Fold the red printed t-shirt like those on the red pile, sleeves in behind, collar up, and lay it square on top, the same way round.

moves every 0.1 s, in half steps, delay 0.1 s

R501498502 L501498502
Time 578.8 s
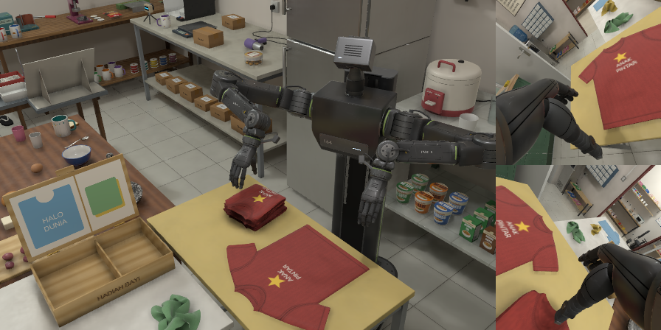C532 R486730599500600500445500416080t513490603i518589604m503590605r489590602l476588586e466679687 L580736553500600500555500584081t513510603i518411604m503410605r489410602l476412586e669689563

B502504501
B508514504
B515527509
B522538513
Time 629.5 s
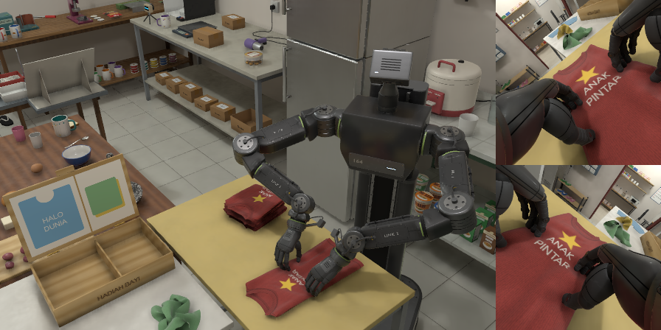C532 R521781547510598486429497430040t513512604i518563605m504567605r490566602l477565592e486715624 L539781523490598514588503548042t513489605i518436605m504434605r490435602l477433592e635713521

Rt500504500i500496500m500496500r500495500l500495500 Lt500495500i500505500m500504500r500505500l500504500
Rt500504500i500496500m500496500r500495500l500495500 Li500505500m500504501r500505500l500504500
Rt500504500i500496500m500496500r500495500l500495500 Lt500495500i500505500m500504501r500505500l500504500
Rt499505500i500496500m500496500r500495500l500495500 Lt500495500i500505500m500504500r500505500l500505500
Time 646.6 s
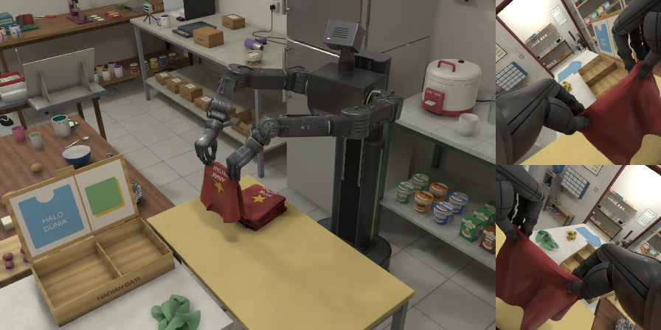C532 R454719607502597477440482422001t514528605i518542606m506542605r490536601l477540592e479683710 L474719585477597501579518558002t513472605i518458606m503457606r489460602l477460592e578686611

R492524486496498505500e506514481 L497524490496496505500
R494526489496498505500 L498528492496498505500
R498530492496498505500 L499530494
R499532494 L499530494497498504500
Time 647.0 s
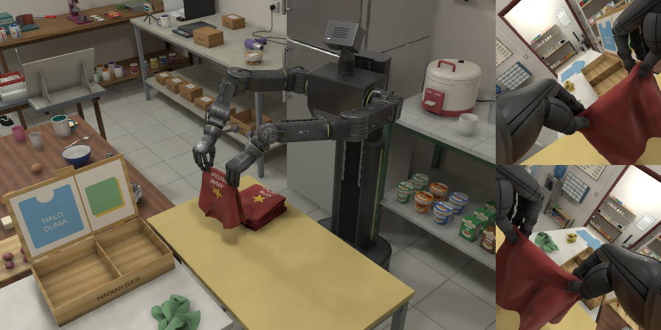C532 R452722604500597475442479421001t514528605i518542606m506542605r490536601l477540592e479684708 L473722583475597499578521559002t513472605i518457606m503457606r489460602l477460592e578688610

R500532496497498504500 L500532496497498504500
R499530498 L501530497
R501530497496500502500i496477487 L502530499496500502500
R502528499496500502500 L503528501
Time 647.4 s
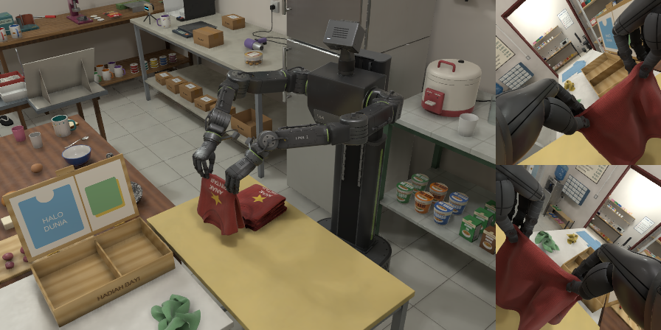C532 R451728603498596473443477421001t515528605i518542606m506542605r490536601l477540592e479687708 L473728582473596497577523560002t513472605i518457606m503457606r489460602l477460592e578691610

R503524501 L503526501
hold
R504508503 L504506503
hold
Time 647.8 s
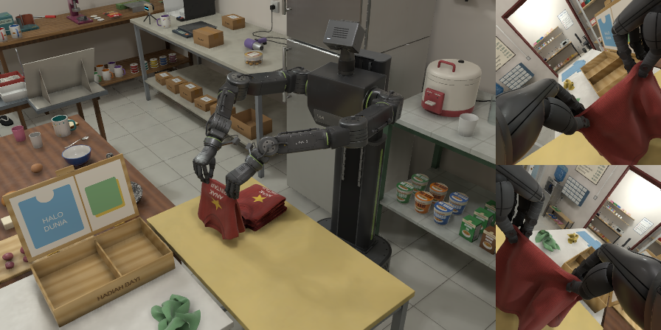C532 R451732602498596472443476421001t515528605i518542606m506542605r490536601l477540592e478689708 L472733581473596496577524559002t513472605i518457606m503457606r489460602l477460592e578693610

hold
hold
hold
hold
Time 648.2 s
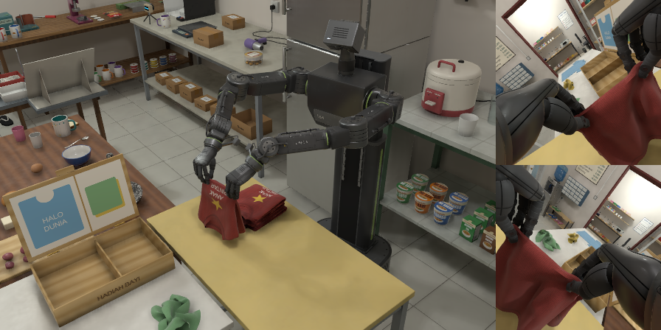C532 R451733602498596472443476421001t515528605i518542606m506542605r490536601l477540592e478689708 L473733582473596496577524559002t513472605i518457606m503457606r489460602l477460592e578693609

hold
hold
hold
hold
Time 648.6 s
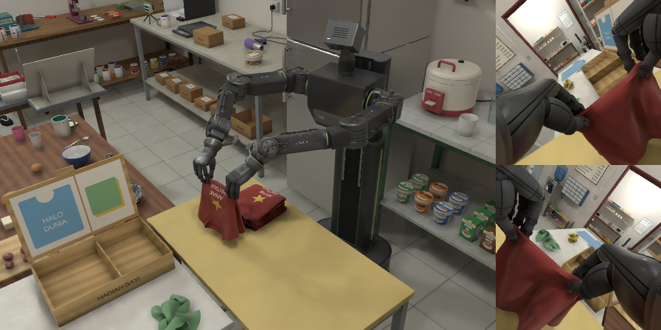C532 R451733602498596472443476421001t515528605i518542606m506542605r490536601l477540592e478689708 L473733582473596496577524559002t513472605i518457606m503457606r489460602l477460592e578693610

hold
hold
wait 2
R506500508 L508500507499498503500
R513502511499500503500 L514502513e512492493
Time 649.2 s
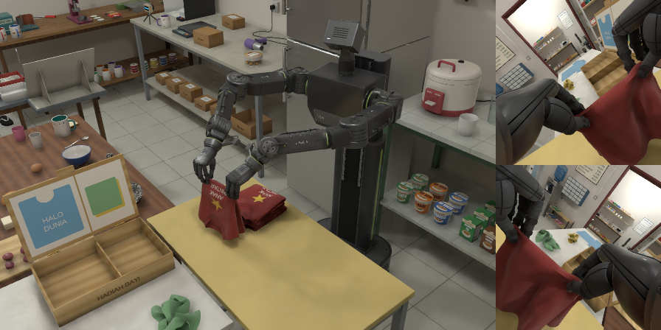C532 R451733602498596472443476421001t515528605i518542606m506542605r490536601l477540592e478689708 L473733582473596496577524559002t513472605i518457606m503457606r489460602l477460592e578693610

R518504517 L518504517
R520506521496500502500 L522506520498500501500
R522508524496500502500e492492518 L524508523496500502500
R525508525e492494518 L527508524
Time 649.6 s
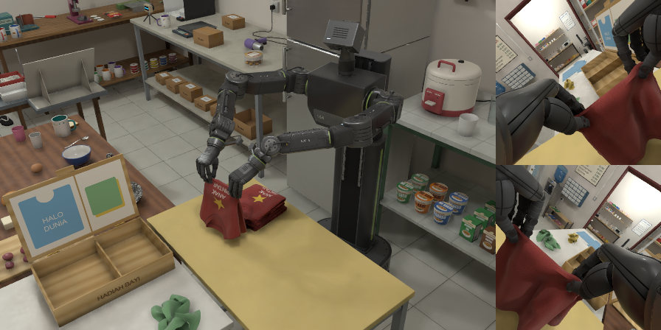C532 R454734605496596471443474422001t515528605i518543606m506542605r490536601l477540592e477689711 L475734584471596495576526560002t513472605i518457606m503457606r489460602l477460592e581692608

R528506526497500504500 L529506528497502504500
R529504530 L529504530497502504500
R530504531497500504500 L532504530497500504500
R533504532497498504500 L533502532497500504500
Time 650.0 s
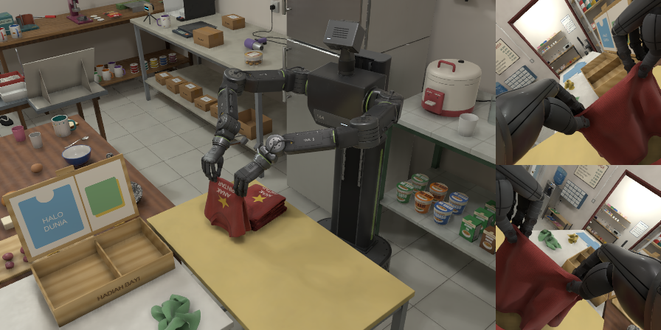C532 R458735609495595469444472422001t515528605i518543606m506542605r490536601l477540592e475688715 L479735589469595493576529559002t513472605i518457606m503457606r489460602l477460592e586691605

R534502534496498505500 L534502534496500505500
R535502536496500505500 L534502534496500505500
R537502535496500505500 L535502536496500505500e526498489
R537502535496500505500 L535502536496500505500
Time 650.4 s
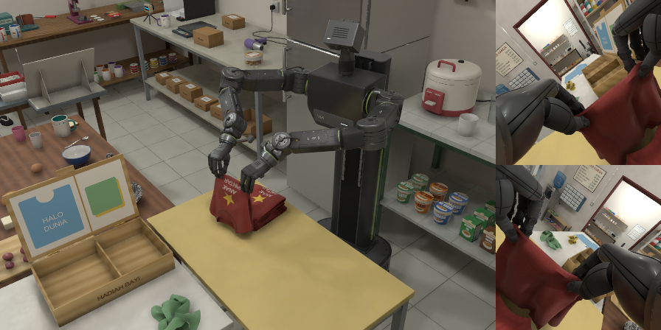C532 R464736615492594467445468423001t515529605i518543606m506542605r490536601l477540592e473689723 L485736595467594490575533558002t513472605i518457606m503457606r489460602l477460592e592691601

R534504534494500506500e493504529 L535504536496500505500
R534506534 L534506534496500505500
R533508532496500505500 L533508532496500505500
R533510532496500505500 L533510532496500505500
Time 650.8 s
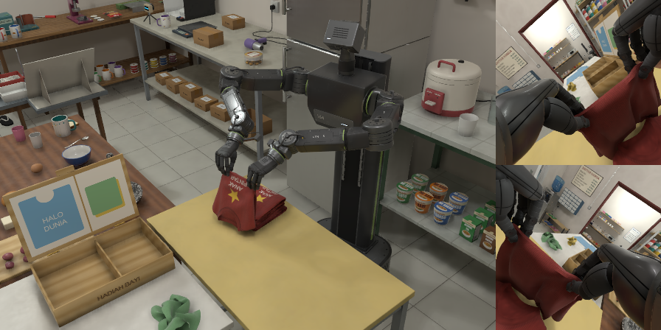C532 R469737620489593464446464424001t515529605i518543606m506542605r490536601l477540592e472689727 L490737600464593488574536557002t513472605i518457606m503457606r489460602l477460592e596691600

R530512531494500506500 L530512531496500505500
R529512530 L529514530496500505500
R527514529496498505500 L529516528495500503500
R525516525496498505500 L527516524495500503500e507510496
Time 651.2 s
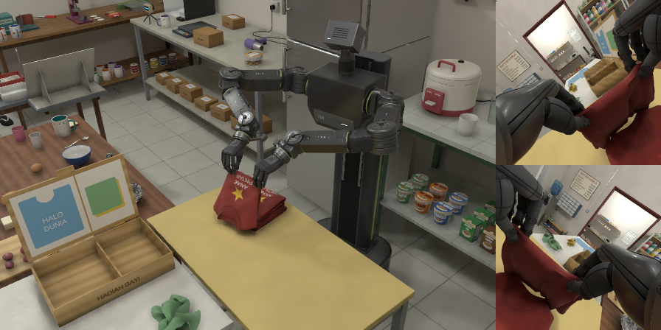C532 R473739625487591461447461425001t515529605i518543606m506542605r490536601l477540592e470692731 L495739605461591485572540556002t513472605i518457606m503457606r489460602l477460592e599694598

R524516523496500505500 L524514523496500505500e505510497
R523514522496500505500 L521512523e508508498
R521512518e498514508 L519514519497502504500e506512499
R516510517496500502500e500512504 L516510517496502502500
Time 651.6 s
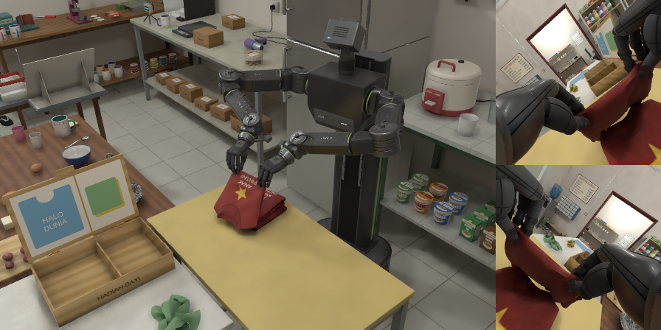C532 R477742629484590459448457426001t515529605i519543606m506542605r490536601l477540592e470695734 L499741609459590483572543555002t513472605i518457606m503457606r489460602l477460592e601695598

R510504510 L510506510
R508504507 L508504507
hold
hold
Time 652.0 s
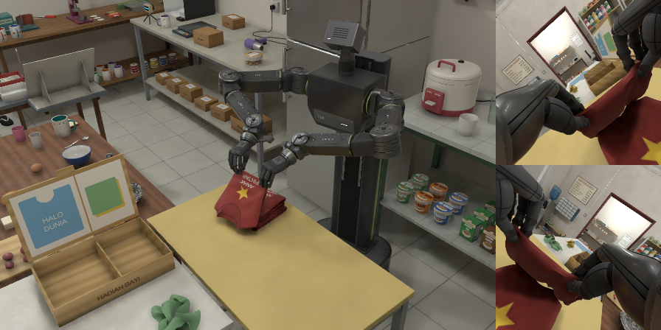C532 R479743631484589458448456427001t515529605i519543606m506543605r490536601l477540592e470696735 L500743610459589482572544554002t513472605i518457606m503457606r489460602l477460592e602697597

hold
R505502504498500501500 L505502504499500503500
R508508507 L508506507
R510512510497500504500 L512512510497500504500
R514514513497500504500 L514514513
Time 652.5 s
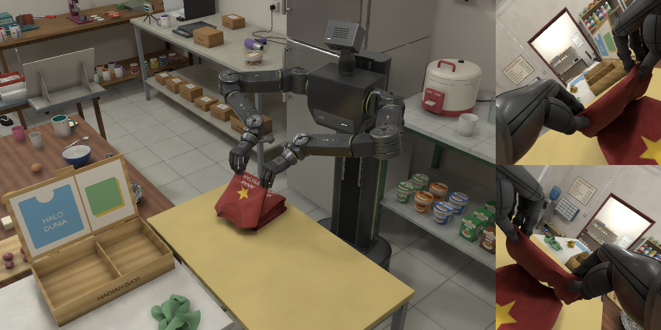C532 R479744631484589457448455427001t515529605i519543606m506543605r490536601l477540592e470697735 L501743611458589482571545554002t513471605i518457606m503457606r489460602l477460592e602697597

R515516515496500505500 L515518515496500505500
R516518517496500505500 L516518517
R517520518496500505500 L518520517496500505500
R519522519496500505500 L518522517496498505500
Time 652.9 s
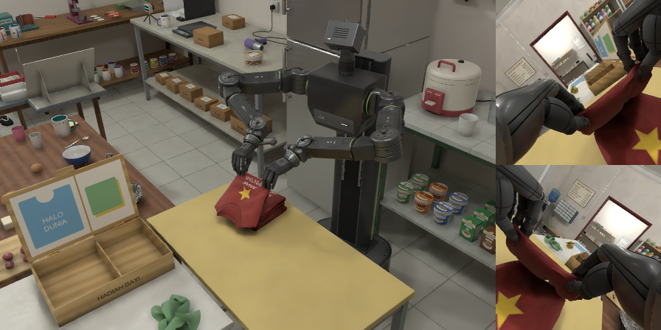C532 R481746634481588455450453428001t515529605i519543606m506543605r490536601l477540592e469700736 L503746613456588480570547553002t513471605i518457606m503457606r489460602l477460592e603700597

R519524519496500505500 L519524519496500505500
R522524520496500505500 L520526521496500505500e500516500
R522524520494500506500 L520526521494500506500e500516500
R522526520494500506500 L521526523494500506500e497524504
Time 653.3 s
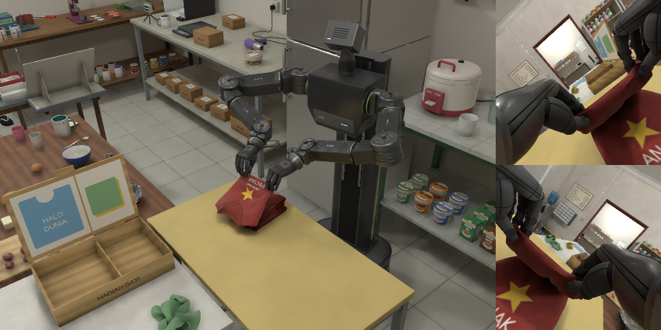C532 R485751637479586453451449429001t515529605i519543606m506543605r490536601l477540592e469705738 L506751616453585477569551552002t513471605i518457606m503457606r489460603l477460592e603705597

R520526521494500506500 L521526523494500506500e503528501
R520526521496500505500 L523526522496500505500e503524501
R522528520496500505500 L522526520496500505500
R520526521496500505500 L522524520496500505500
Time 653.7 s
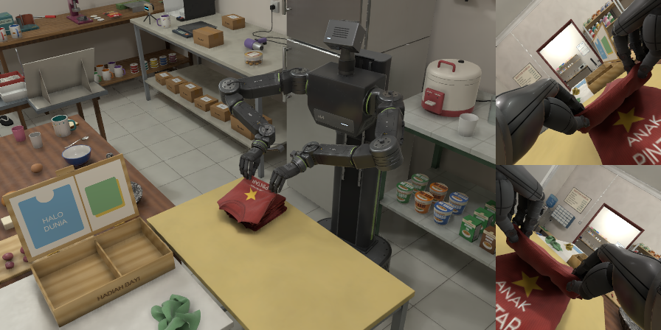C532 R488756640476583450452445431001t515529605i519543606m506543605r490536601l477540592e470709739 L510756620451583475567555550002t513471605i518457606m503457606r489460603l477460592e603709597

R520524521496500505500 L520524521496500505500
R520522521496500505500 L519522519496500505500t505462479
R519520519496500505500e503518501 L519520519
R519518519496500505500e502512499 L519520519496500502500
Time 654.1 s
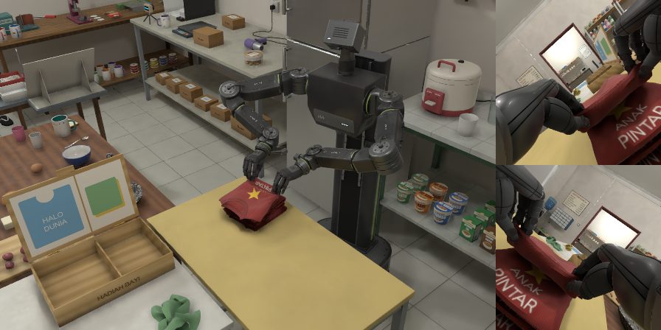C532 R491759643474582448454443432001t515529605i519543606m506543605r490536601l477540592e470712740 L512759622449582473566557549002t513471605i518457606m503457606r489460603l477460592e603712598

R518516517e504514498 L518518517496500502500
R517514516496500502500e503514501 L516516517497500504500
R515512515 L515512515497500504500
R513510511496500502500 L514510513e506522503
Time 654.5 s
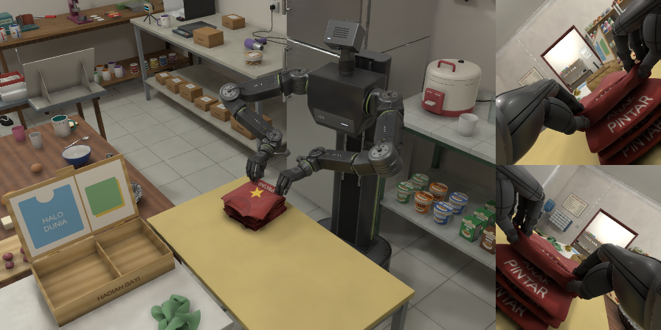C532 R494763646473580447455441433001t515529605i519543606m506543605r490536601l477540592e471715740 L515763626448580471565559548002t513471605i518457606m503457606r489460603l477460592e604716598

R509506509 L509506509498500501500e506520503
Le505514502
hold
hold
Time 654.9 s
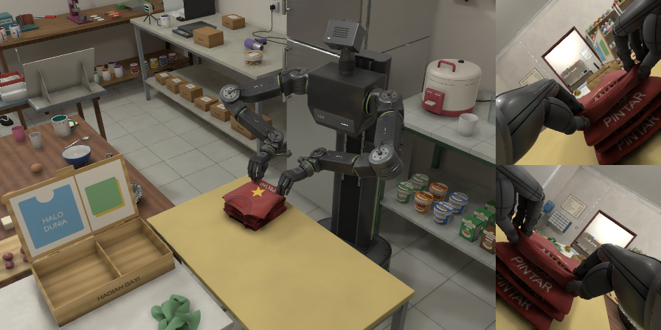C532 R495763647473579446455440434001t515529605i519543606m506543605r490536601l477540592e471716740 L516763626447580471565560547002t513471605i518457606m503457606r489460603l477460592e604718599

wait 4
L502500499
hold
hold
hold
Rt503535480i496476487r501499499 Lt505463480m501512493
Rt501524489i498488494m498499497r499508502l497507502 Lt503475489i498512494m500502497r499493501l497492502
Rt498498499i500511501m498517501r498524503l497522503 Lt500502499i500487502m500487500r498477502l497477502
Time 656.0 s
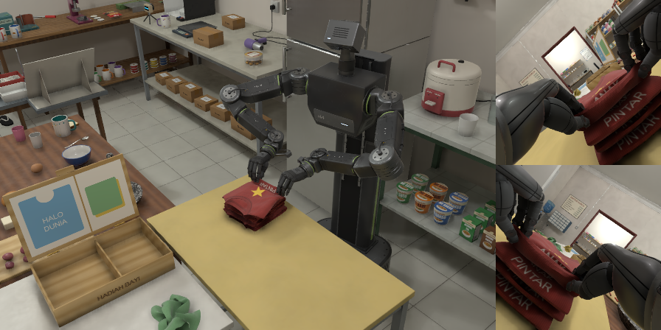C532 R495763647473580446455440434001t515529605i519544606m506543605r490536601l477540592e471716740 L516764626447580471565560547002t513471605i518457606m503457606r489460603l477460592e605719599

Rt498477500i500526500m498528500r499533502l500531500 Lt500523500i501471500m501472499r500467500l499470500
Rt498471500i499529499r500526500l503523499 Lt501528500i503472499r500474499l503474498
Ri499521498m500515499r502513499l503513497 Lm501485499r502487498l503486498
Rt500490499m500507499r501508498l502507498 Lt500512499m500492499r502495499l502493498
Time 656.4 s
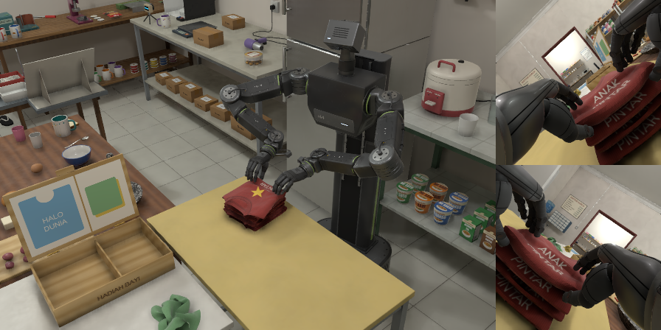C532 R495763647473579446455440434053t513506605i518573606m503571606r489570603l476570593e471716740 L516764626447580471565560547051t513492605i518427606m504429605r488427603l476427592e605719599

Rt500498500i500502500l501506498 Lm500496500
Rt500501500l500503499 L501498502t499500500i500500499
Rl500502500 Lt500499500i500501500
hold
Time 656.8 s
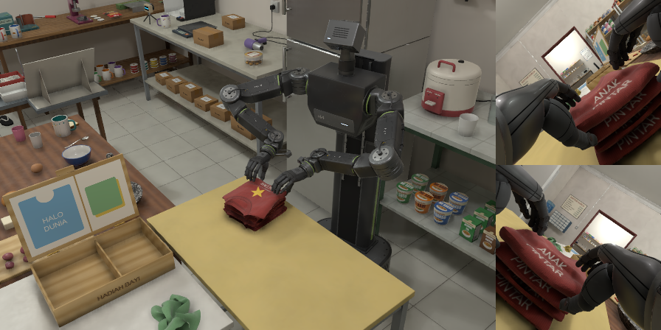C532 R495763647473579446455440434058t513504604i518575606m504574605r489574602l477576591e471716740 L516764626447580471565560547059t512497604i518426605m504426605r490425603l477425592e605719599

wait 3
R501500502
hold
hold
R505494504502500499500 L505494504
R508488507504500498500 L509488509502500499500
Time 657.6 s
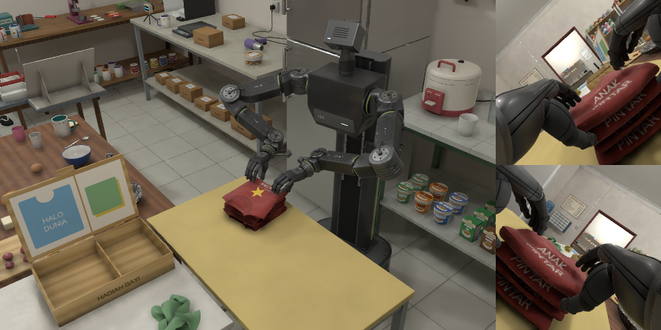C532 R494764647473579446455440434057t513504604i518575606m504574605r489575602l477574592e471716740 L516764626447580471565560547058t513496604i518426605m504426605r490425603l477425592e604719599

R513480511505500497500 L511482512504500495500e513512500
R514478513505500497500 L514478513506500494500e526528502
R512474514506500494500 L514476513506500494500e532542505
R509472513507500492500 L514472509506500494500e535546506
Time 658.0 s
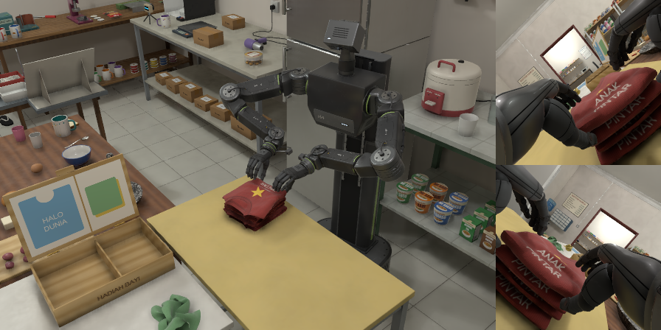C532 R496761649474581448454442433057t513504604i518575606m504574605r489575602l477574592e470715741 L517761628449581472566558548058t513496604i518426605m504426605r490425603l477425592e606720598

R506470511509500491500 L512470505508500494500e532548510
R502468508510500490500 L510466502510500490500e527536508
R498462508512500489500 L510464497512500489500e508472489
R494460510516500487500 L512462493515500485500e499436480
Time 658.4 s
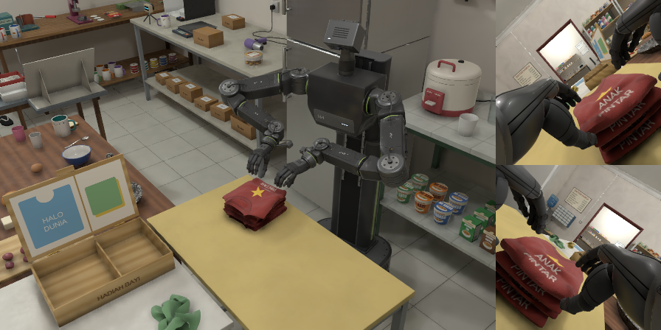C532 R497757651478585452451448430057t513504604i518575606m504574605r489575602l477574592e470710743 L519756629453585476568552551058t513496604i518426605m504426605r490425603l477425592e612728600

R490458512517500484500 L514458488517500484500e504426478
R489456513518500483500 L516458487517500482500
R487458514517500482500 L515458485517500482500
R485460515517500482500 L517458484516500483500e516444487
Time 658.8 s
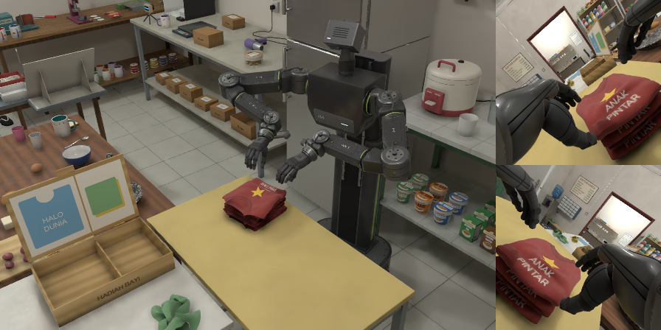C532 R495749653487591461447461425057t513504604i518575606m504574605r489575602l477574592e469701748 L522749627462591486573539556057t513496604i518426605m504426605r490425603l477425592e613716596

R482462514517500484500 L516462483517500484500e517436489
R480464513517500484500 L515464481517500484500e518428491
R479466511515500485500 L513466477515500485500e520430491
R476470511515500485500 L512468476515500485500e520444494
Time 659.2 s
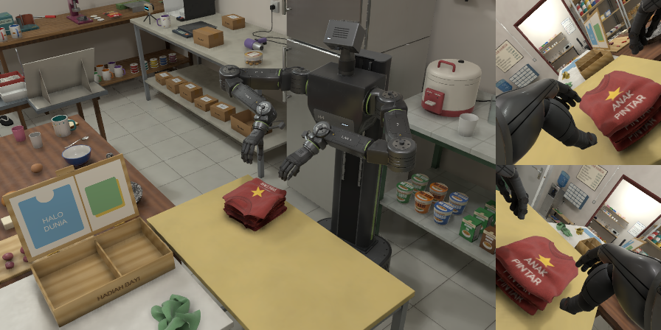C532 R493744655495595469444472422057t513504604i518575606m504574605r489575602l477574592e470697752 L524744625470595494576528559057t513496604i518426605m504426605r490425603l477425592e615707595

R475472509514500488500e506482511 L511472474513500486500e520460499
R475474509512500489500e505474513 L509474475514500488500
R477478508510500490500 L509480475512500489500
R477480508510500490500 L508480477510500490500
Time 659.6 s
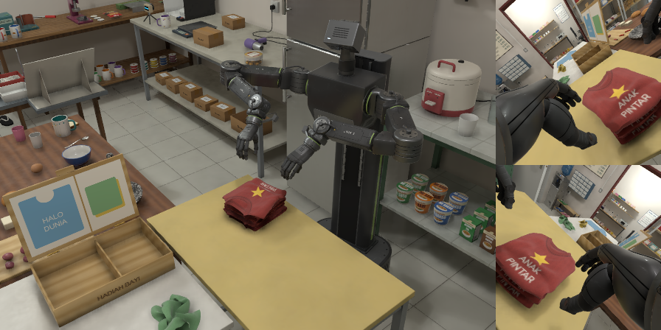C532 R489739657503597478442483420057t513504604i518575606m504574605r489575602l477574592e471693755 L526739621478597502578517561057t513496604i518426605m504426605r490425603l477425592e619699594

R480482506509500491500 L507482480509500491500
R482484505508500494500 L507484483508500494500
R488490504504500495500 L505488488
R495494503 L503494494
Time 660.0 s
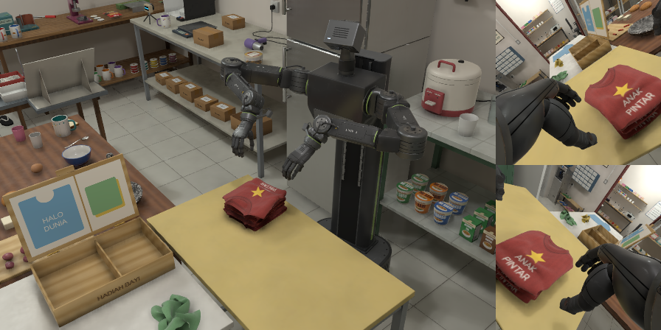C532 R485737658508598483441491419057t513504604i518575606m504574605r489575602l477574592e471690757 L527736617483598508578509561057t513496604i518426605m504426605r490425603l477425592e621697594

hold
hold
hold
R492502498t500507500i500496499m500494500r500494500l500496500 L498504492t500493500i500506500m500506500r500505500l500505500
R482506492t500512500i500491499m500489500r500489500l500490500 L492508481t500488500i500511500m500511500r500510500l500510500
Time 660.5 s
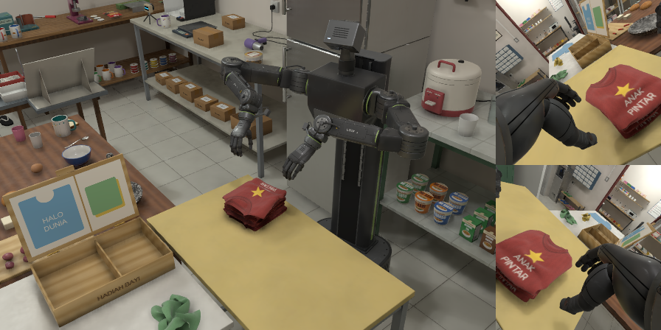C532 R484736658509598484441492419057t513504604i518575606m504574605r489575602l477574592e471690757 L527736616484598509579508561057t513496604i518426605m504426605r490425603l477425592e622696594

R473510487t500512500i500489500m500488500r500488500 L488512473t500488500i500512500m500512500r500511500l500510500
R468514483t500504500i500498500m500499500r500495500l499497498 L483514468t500491500i500504500m500502500r500506499l500504498
R465516482501500502500t501515497i500492499m500498499r500497500l499498499 L482516467499500498500t500501500i500501500m500502500l500495499
R465520480t500502500i500496500m500498500l500499500 L481518465t500501500i500501500r500503500l500499500
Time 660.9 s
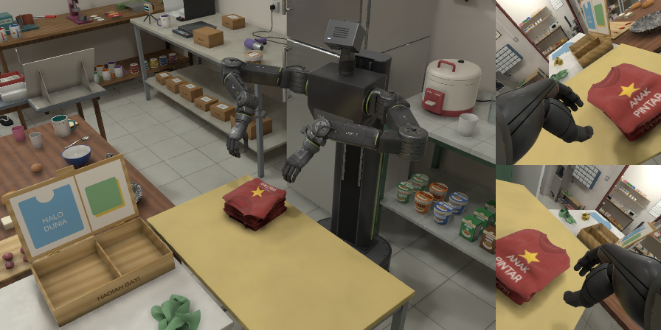C532 R479738656509598484441493419037t513516604i518566605m504565605r489563602l477565592e471691755 L525738612484598509579507561034t513483604i518437605m504435606r490436602l477436592e621698594

R464522479504498503500t501509499i500493500m500495500 L478522464496500497500t501489498i500509499m500506499l500503500
R464524479505498504500t499495502i500500501m500500501r500499500 L478526464495502496500t500498500i500502500m500502500r500501500l500502500
R464528479505498504500t500496501m500499500 L477528465495502496500t500494499i500503499m500503499r500501500l500502500
R465532478505498504500 L478530467497502495500t499504501i500497500m500499500
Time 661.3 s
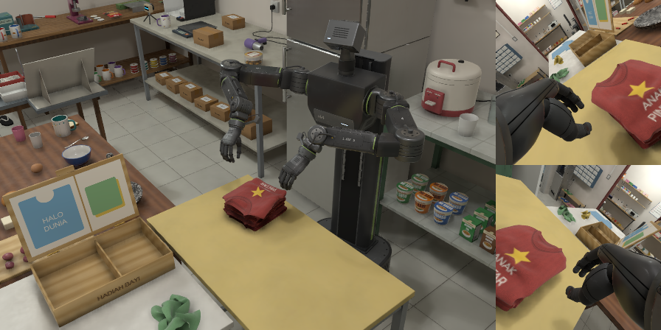C532 R473741652509599486442494419025t513523604i518559605m504561605r489562602l477563592e470692752 L521742606486599507579507561025t513478604i518442605m504439605r490438602l477436592e619699594

R468534479505498504500t500498500m500499500 L479534468497502495500e474508503
R470538478505498504500 L478538471497502495500e474506503
R473538478505498504500e497506465 L479540473495502496500
R476540481505498504500e498506467 L481540476495502496500
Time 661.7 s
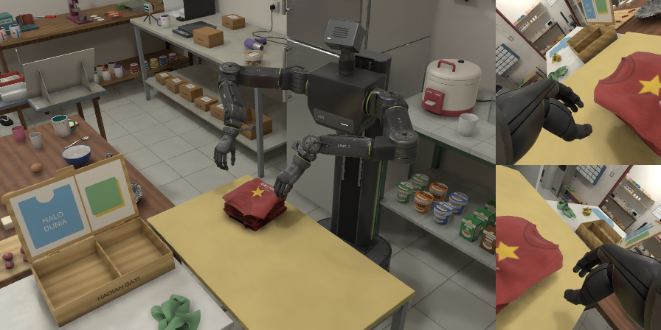C532 R467747649507599489443495418030t513518605i518561606m504561605r489562602l477563592e470693747 L517747600490599506580504560030t512482605i518440605m504439605r490439602l477436592e615701594

R479542482505498504500 L482542480495502496500
R483542484505498504500 L483542482495502496500
R485542485506498503500 L485542485495502496500
R489542488506498503500 L487542489495502496500
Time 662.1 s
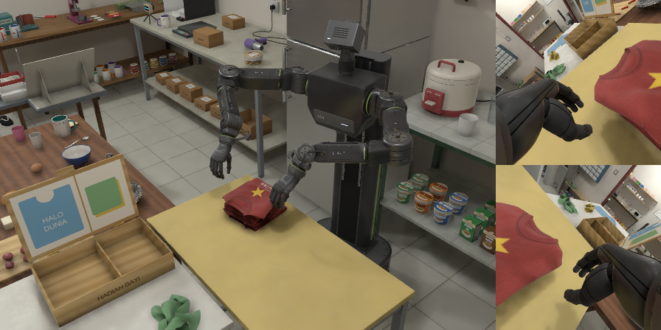C532 R463755645505600492445496417031t513518605i518561606m504561605r489562602l477563592e469695742 L514755596493600504581503559031t512482605i518439605m504438605r490439602l477437592e611703595

R492540489505498504500 L489540492497502495500
R494538492505498504500 L492538493497502495500
R496536493505498504500 L493536495497502495500
R497532495505498504500 L496532497495502496500
